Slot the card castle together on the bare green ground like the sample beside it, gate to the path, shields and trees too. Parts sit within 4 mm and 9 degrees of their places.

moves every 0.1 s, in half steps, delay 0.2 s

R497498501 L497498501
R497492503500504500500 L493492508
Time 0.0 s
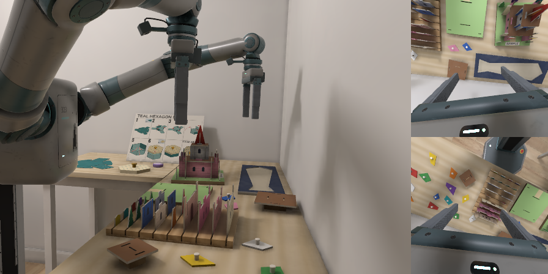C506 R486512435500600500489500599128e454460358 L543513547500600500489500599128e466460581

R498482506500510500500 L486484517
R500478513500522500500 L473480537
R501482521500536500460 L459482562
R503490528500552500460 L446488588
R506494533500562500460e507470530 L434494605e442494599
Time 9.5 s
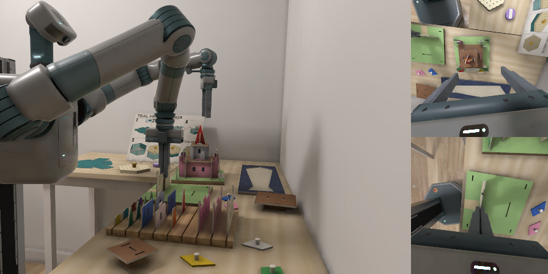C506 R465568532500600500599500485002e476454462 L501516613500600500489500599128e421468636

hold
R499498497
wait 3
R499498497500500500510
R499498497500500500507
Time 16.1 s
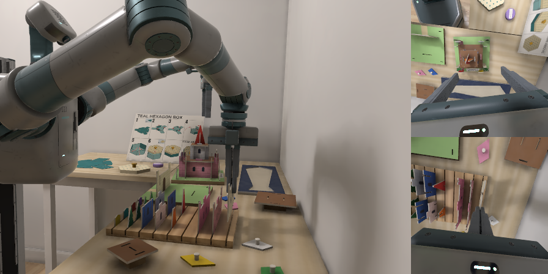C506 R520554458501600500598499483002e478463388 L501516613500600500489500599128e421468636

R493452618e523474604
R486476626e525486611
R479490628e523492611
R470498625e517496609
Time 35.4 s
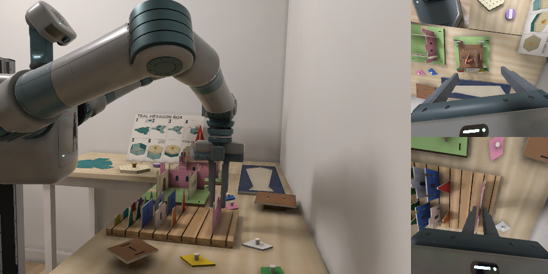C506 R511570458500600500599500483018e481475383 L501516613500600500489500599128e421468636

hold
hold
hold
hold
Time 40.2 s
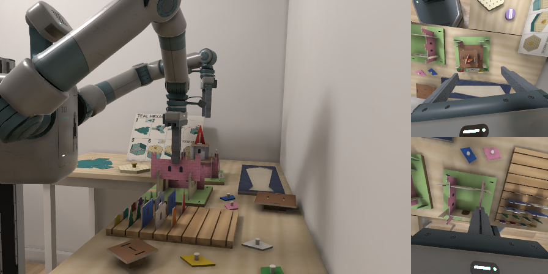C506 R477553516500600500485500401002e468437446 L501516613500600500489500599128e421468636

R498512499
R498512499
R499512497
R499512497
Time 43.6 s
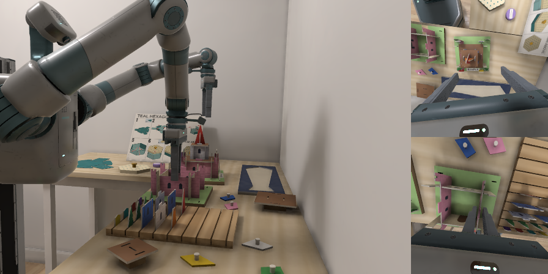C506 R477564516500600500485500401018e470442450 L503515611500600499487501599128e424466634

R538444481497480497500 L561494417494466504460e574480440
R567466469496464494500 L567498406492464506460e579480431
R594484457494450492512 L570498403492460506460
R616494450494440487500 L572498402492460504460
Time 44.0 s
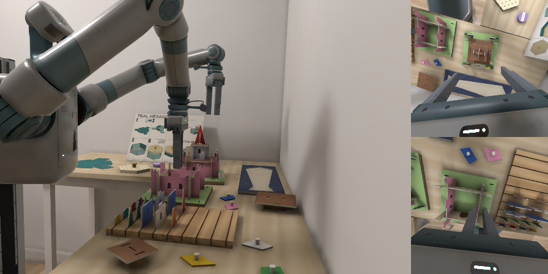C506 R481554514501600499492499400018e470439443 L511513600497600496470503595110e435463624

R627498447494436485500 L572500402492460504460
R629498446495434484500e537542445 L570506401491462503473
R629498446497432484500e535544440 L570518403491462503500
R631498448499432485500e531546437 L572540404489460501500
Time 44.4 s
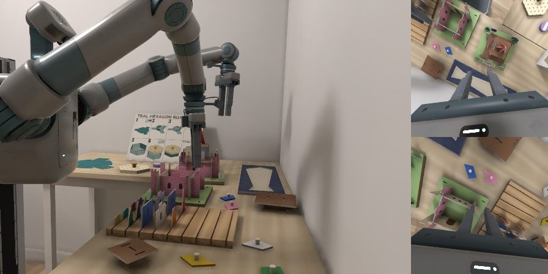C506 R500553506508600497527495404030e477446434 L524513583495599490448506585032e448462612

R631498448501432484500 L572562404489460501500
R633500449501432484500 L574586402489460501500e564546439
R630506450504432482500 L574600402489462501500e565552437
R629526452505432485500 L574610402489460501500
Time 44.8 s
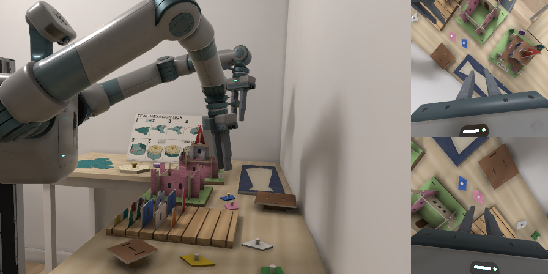C506 R523553497517599502562491422030e482454422 L537521567496599483430509571030e459466601

R625550453505432485500 L574614402490460499500
R611574458506440487500 L574616402490460499500
R592586465506450487500 L574616404490462497500
R561574476505466491500 L572614408490462497500e553580423
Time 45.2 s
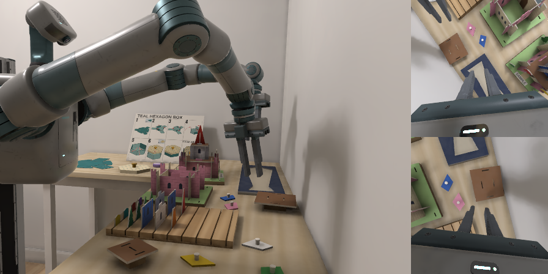C506 R545558489522597512587486452030e488469411 L550540550500597477415512551030e469477590

R534554486504480493500 L567610412491464495500e549576421
R515526494501490496500 L555600428493470496500e539572426
L544584443493476496500
L529562463495484496500
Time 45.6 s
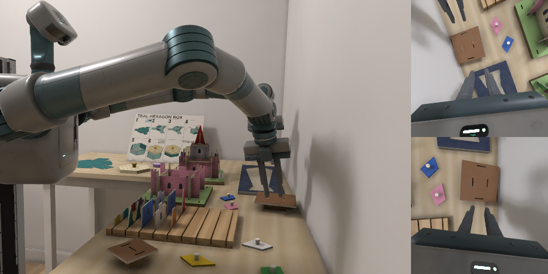C506 R556570485523595520594484469030e491480407 L562560535506596473406515531030e477489578

L517540480497490497500
L505520491
hold
hold
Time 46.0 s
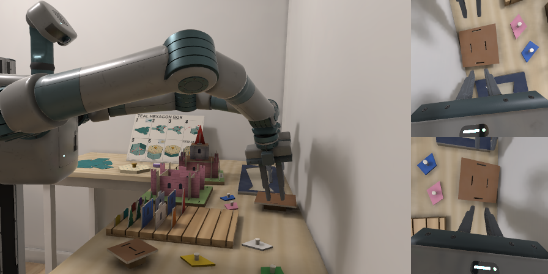C506 R556571485523595520594483470030e491480407 L567570528510595471404516522030e479495573

L497498501
hold
hold
hold
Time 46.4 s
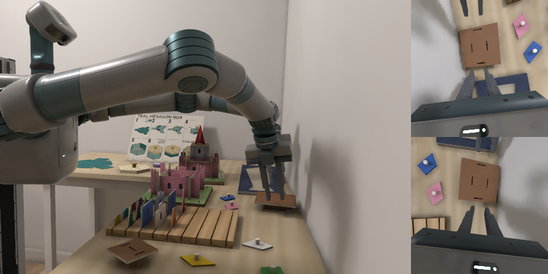C506 R556571485523595520594483470030e491480407 L568571528510595471404517521030e479496573

hold
R497498503 L495498503
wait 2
L496496501
hold
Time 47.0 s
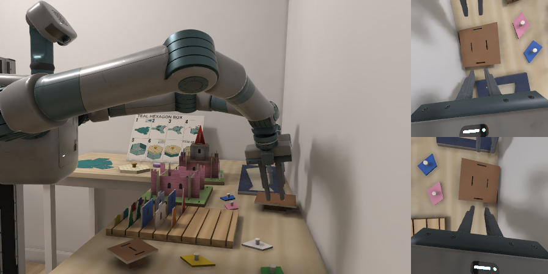C506 R556571486523595520594483470030e491480407 L568571528510595471404517521030e479496574

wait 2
R497506501 L496506501
R497516503 L496516499
R498532506 L496534499
R499544508e510524520 L497544497
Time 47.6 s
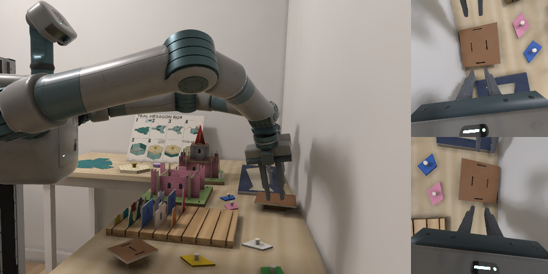C506 R556572486523595520594483470030e491481408 L567571528510595471404517521030e479496574

R499544508e510524520 L497542497
R499532508e509522518 L497534497
R501520511 L496520494
R500512513 L493512489
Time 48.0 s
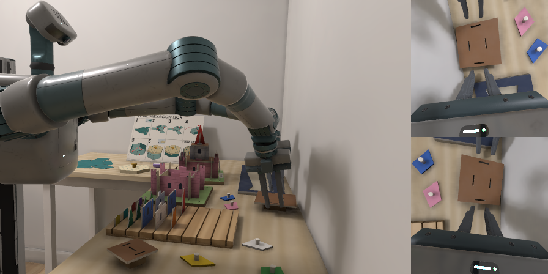C506 R556579487523595520594483470030e492484410 L567579528510595471404517521030e480500574

R501506515 L492504487
R502500513 L492502487
R501498511 L493498489
R499496508 L495498490
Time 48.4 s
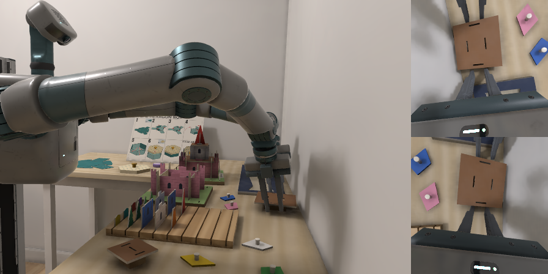C506 R557581489523595520594483470030e493486412 L567581526510595471404517521030e480501573

hold
hold
R498490508 L494490492
R498480508 L492480491
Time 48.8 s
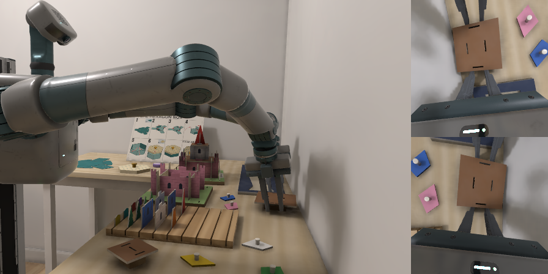C506 R557581490523595519594483470030e493486413 L567581526510595471404517521030e480501573

R488462511 L484462492
R477444513 L472444495e489460520
R460422519503498499500 L453422501498498499500e480434542
R442406523 L435408506
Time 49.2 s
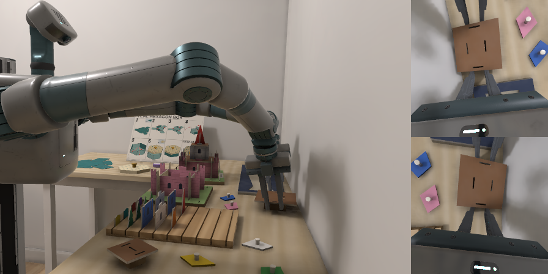C506 R556578490523595519594483470030e493482412 L566578526511595472404517521030e479497575

R424398528503496499500 L415402510497496501500
R410402531 L400406516
R400418535502494501500e472432495 L391420517497498503500e442426582
R396436535 L387438518497498503500e436434578
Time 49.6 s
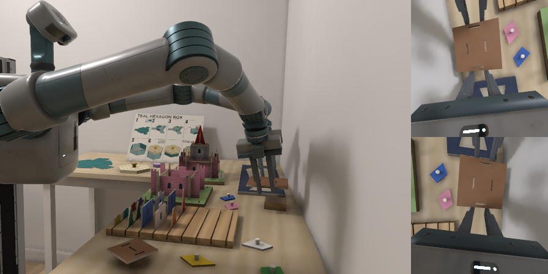C506 R549566492523595519594483471030e490474410 L558565528512595472404518520030e474485584

R393458537502494501500 L384460519497496503500
R394476535 L385476517
R393488537504496501500 L384488519497496501500
R394492535504496499500 L387494518
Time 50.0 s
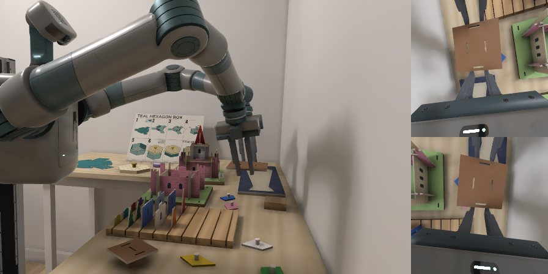C506 R530554497523595519595483474030e484460409 L538554533513595472403518517030e460470602

R393494537504494501500e486468523 L385496517497496503500e438476560
R392494534 L385498517e440478556
R394496535502496501500 L385496517497496503500
R394496535503496499500 L385498517
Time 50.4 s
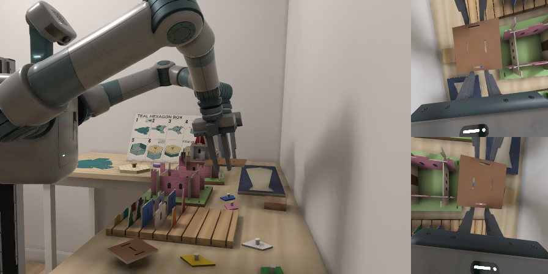C506 R512553502522595520596483476030e480454412 L519553538513595473403518515030e448465614

R393498537504494499500 L384498519497496501500
R394496535 L387498518e436516561
R401498533504496501500 L392498515497496501500e441526557
R410500531504496501500 L401502512e446524550
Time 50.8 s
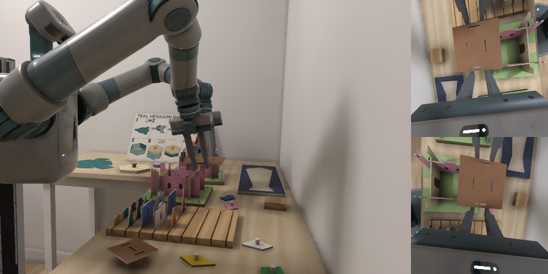C506 R494553507522595521596482478030e478448418 L501553543514595473402518512030e436464624

R425512528 L419512509
R442522523504496501500 L436522504497498503500
R463524517 L458526499
R479522512 L475524494
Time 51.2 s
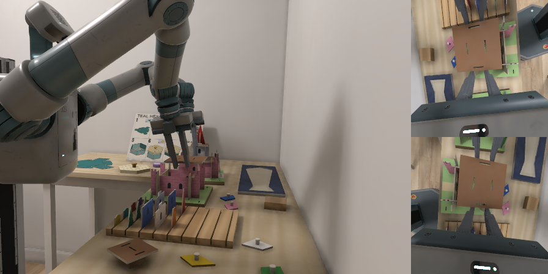C506 R480554510521595521597483480030e476445425 L485554547514595473402518511030e427467632

Re503504516
R495504509
R498498508
hold
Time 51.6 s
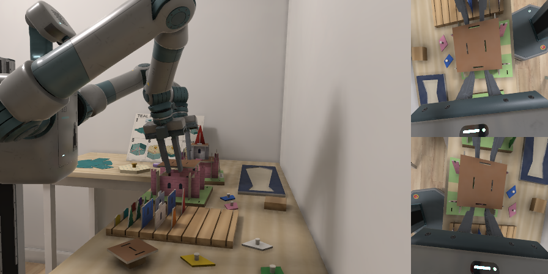C506 R476558511520596521597484481030e477446428 L482558548514595473402517510030e427469633

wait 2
R498498508 L496498488
R496498507 L496500488
R496502507 L494502487
R498504508 L496506488
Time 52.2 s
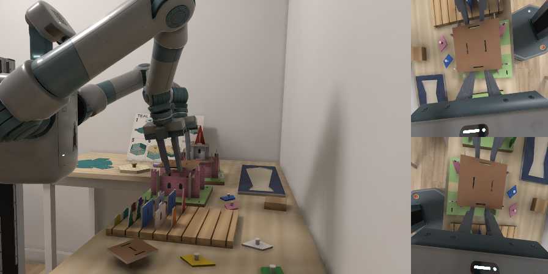C506 R476558511520596521597484481030e477446429 L481558548513595473402517510030e427469633

R498508508 L496510488
R499510508 L497512489
R499512508 L497512489e510518501
R499510508 L497510489e510518503
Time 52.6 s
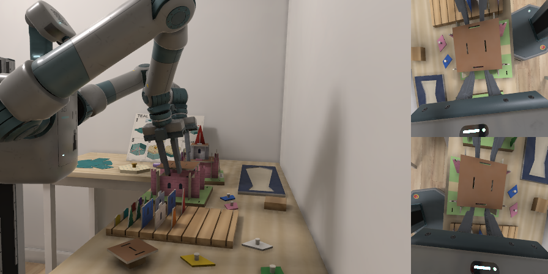C506 R476560511520596521597484481030e477447429 L481560548513595473402517510030e427469633

L495506490498500499500e508516502
hold
hold
L497496489
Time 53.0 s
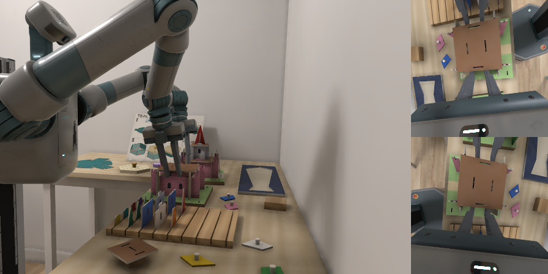C506 R476562511520596521597484481030e478448430 L481562548513595473402517510030e428471634

hold
R499496508
L497500489
R499498508503502499500 L499500489
R499502508 L499504489
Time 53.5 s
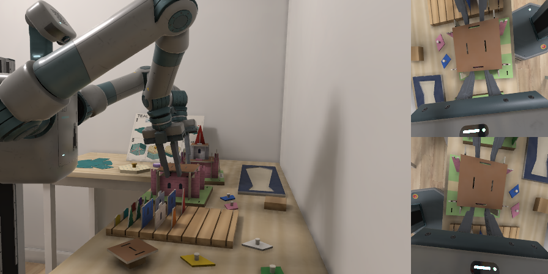C506 R476562511520596521597483481030e478448430 L481562548514596474402517510030e428471634

R499506508 L497508489
R499510508504500499500 L497512489
R499512508 L497512489
R499512508 L497512489
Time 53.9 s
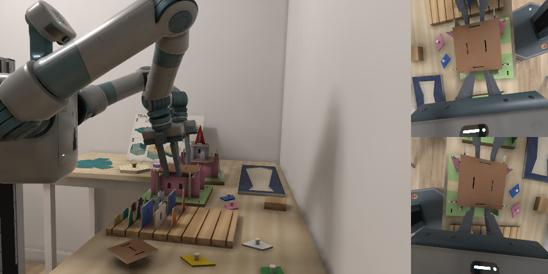C506 R476563511521596520597483480030e478448431 L481563548514595474402517511030e429472634

R499512508 L497512491
R499510508 L495512490
hold
hold
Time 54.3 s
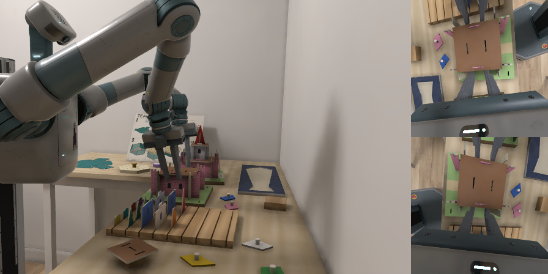C506 R476566511521596521597483480030e480450432 L481565548514595474402517511030e430473634

L497500489
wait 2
R498498499 L499500497
R498498493 L501500504e491520514
R497498484 L500500513e487530519
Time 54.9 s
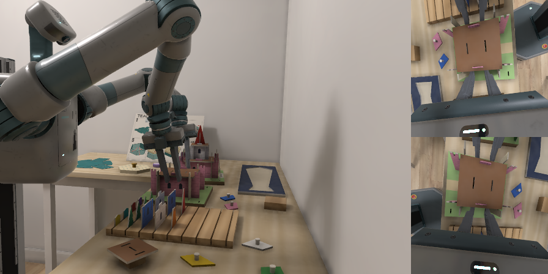C506 R476566511521596521597483480030e480450432 L481566548513595473402517511029e430474634

R494498479 L500498519e485532520
R495498482
L500498506
hold
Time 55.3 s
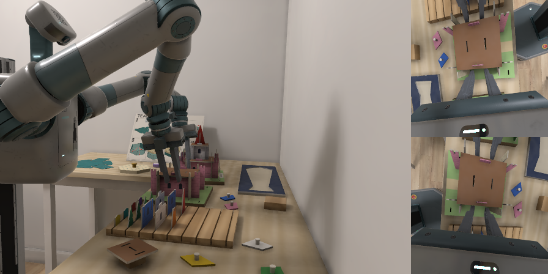C506 R475566509521595522597483480030e480451429 L482566550514595472402517510030e427478637

R499498497
L499498497500502500500
hold
hold
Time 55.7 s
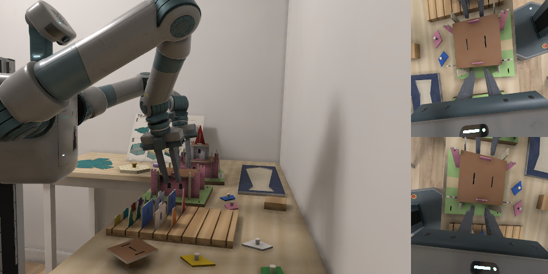C506 R475566508521595522597483480030e480451428 L482566551513595472402517510030e427478637

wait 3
R499500496 L499498497
L501498496
hold
hold
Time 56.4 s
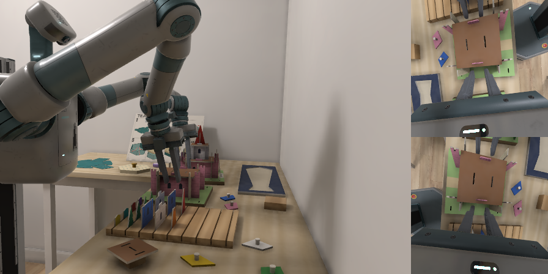C506 R475566508521595522597483480030e480451428 L482566551513595472402517511030e427478637

hold
hold
R501490490 L496484499
R505478478 L497470497
R512456458497500501500e478472444 L496446492500506500500
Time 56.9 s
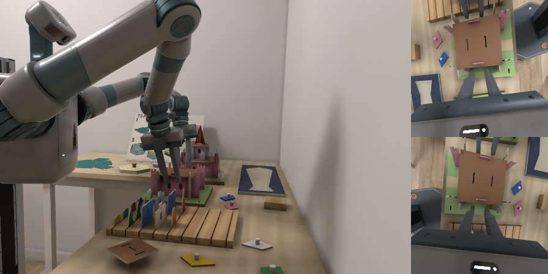C506 R476566508521595522597483480030e480451428 L482566550513595472402517511030e427478637

R518436439497500503500e467462415 L497432484502516501500
R527412416496500505500 L495438471504532501500
R534396402494498504500 L493456456506548502500
R538386390494498506500 L491478444506562502500
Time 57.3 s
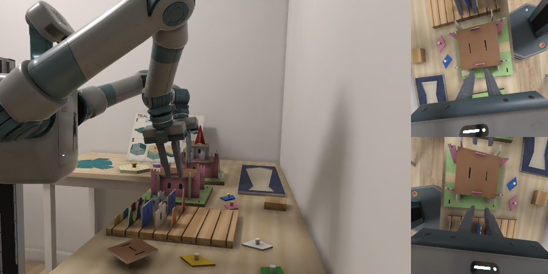C506 R478559501520596521597484480030e477447420 L482557549512595472403517516030e426476636

R537384386494498506500 L488492439508572501488e567488448
R537382386494500506500 L488498439506576500500e571490443
R537382386492500506500 L489498437506576500500
R537384386492500506500e440504400 L489498437507576498500
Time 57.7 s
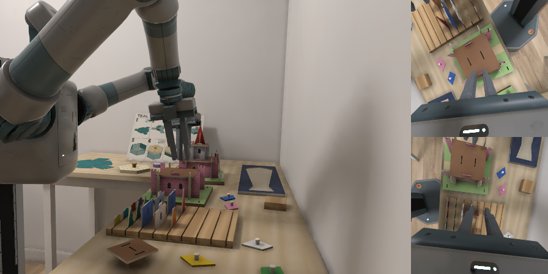C506 R485537480516597518597487482030e464443389 L480554539499597474418514556018e437472628

R537394386492500506500e445510412 L491498438507576498500
R539410387492500506500e454514424 L492500441508576496500
R540430385492500506500e462522435 L492500441506576496500
R540456385492500506500e473528443 L492500441506576496500
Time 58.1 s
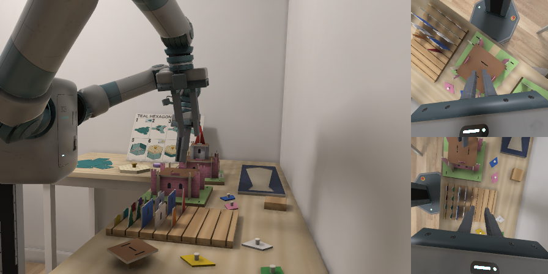C506 R492519461513598515598490483030e454444372 L479554529490598481451512586018e449471616

R539476387492500506500e478532446 L494500441506578496500
R539490387492500506500e483534450 L494498441504578493500
R539496387490500505500 L496500442504576493500
R539498387491500503500 L496498442502576492500
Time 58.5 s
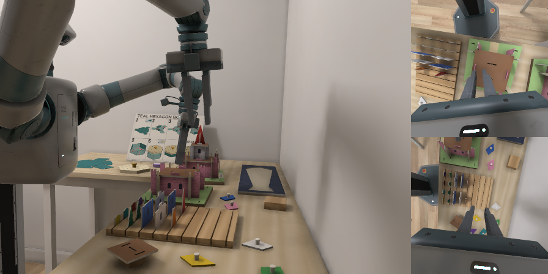C506 R499513441509599511598493483030e449449361 L478554518486598490495509599018e459470603

R539498389492500504500 L496498442502576492500
R539500389492500506500e487532468 L497498440501576492500
R539498389492500506500e489526475 L497498440501576492500
R539498389492500506500e492524479 L497500440500576494500
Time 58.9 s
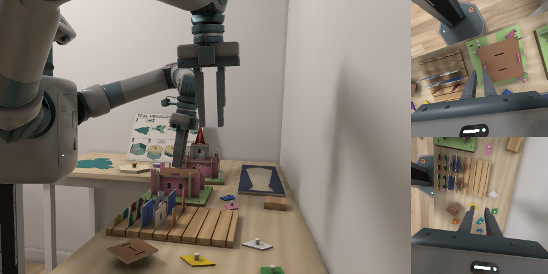C506 R506513422506600507599495484030e446456354 L478554508487599498540507592018e467471591

R536496390492500504500e495522482 L498500442498576493500
R536498392492500504500e499520485 L497500440498576493500
R534498397492500504500e501518490 L498498441496576492500
R529502413492500504500e506514496 L497498438496576492500
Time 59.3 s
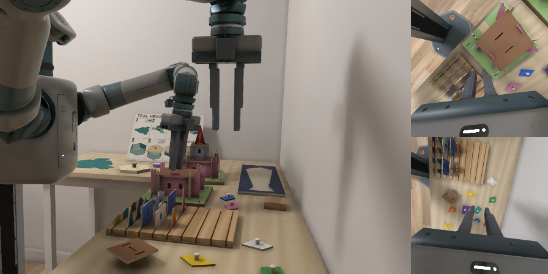C506 R513513402502600504599498484030e444460350 L478554498491600503576505565018e472473579

R522506432 L497498438494576492500
R514512456496500501500 L497500438494576494500e518514445
R508516475496500501500 L497500440494576494500
L497510444495568496500
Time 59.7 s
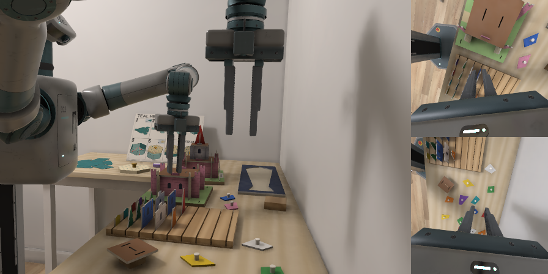C506 R517514389500600501599500484030e444463348 L478554487497600503597502524018e476475569

R499504497 L497524453495558496500
L498534468497540497500
R497498501 L498534480497524497500
L496524492498512499500
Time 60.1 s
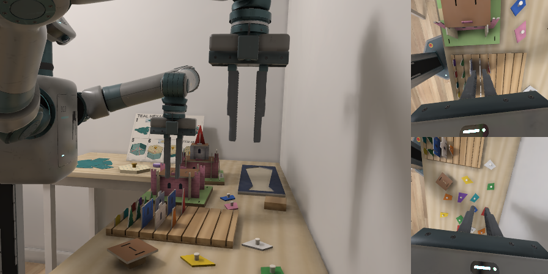C506 R518516388500600500599500484030e444463348 L478557478499600501599501488018e478479562

hold
hold
hold
hold
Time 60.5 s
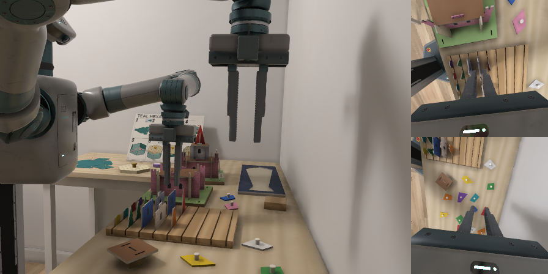C506 R518516388500600500599500484030e444463348 L477561477500600500599500483018e479482561

hold
hold
R498496506 L498498506
R498496508
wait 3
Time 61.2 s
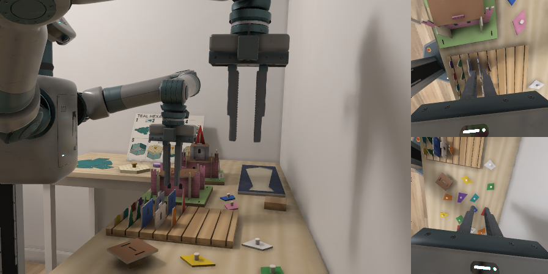C506 R518516388500600500599500484030e444463348 L477560477500600500599500483018e479482561

hold
L496508499
L496520499
L496542499
L498554499
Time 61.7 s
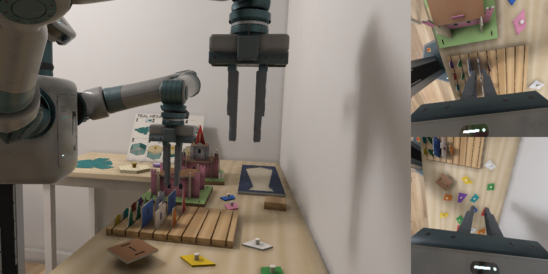C506 R518516388500600500599500484030e444463348 L477562477500600500599500483018e479483561

L498552499e507528492
L498540499e506522496
L497522501
hold
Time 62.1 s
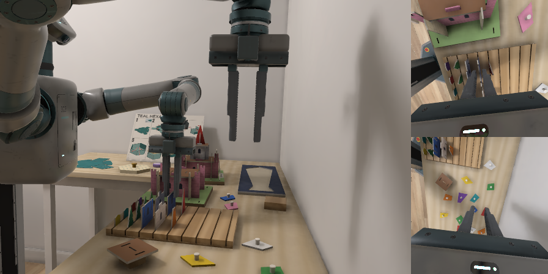C506 R518516388500600500599500484030e444463348 L477571477499600500599501483018e480487560

hold
hold
L497498501500500500482
hold
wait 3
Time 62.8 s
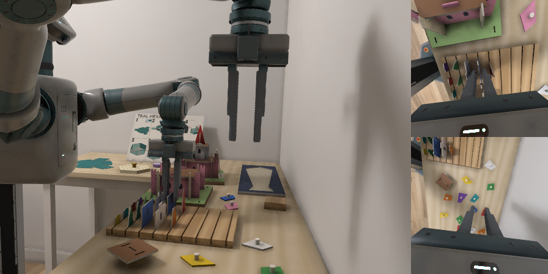C506 R518516388500600500599500484030e444463348 L477572477499600500599501483018e481488560

hold
hold
hold
L497484503
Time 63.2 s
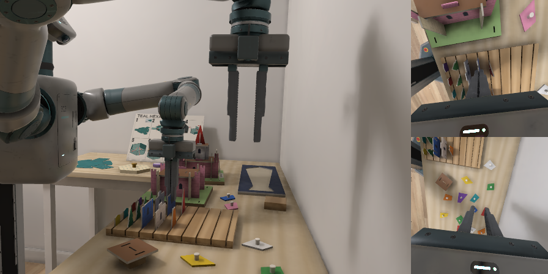C506 R518516388500600500599500484030e444463348 L477572477500600500599500483002e481488560

L497466503
L496432505
L497404510
L496382530
L492380556e468430559
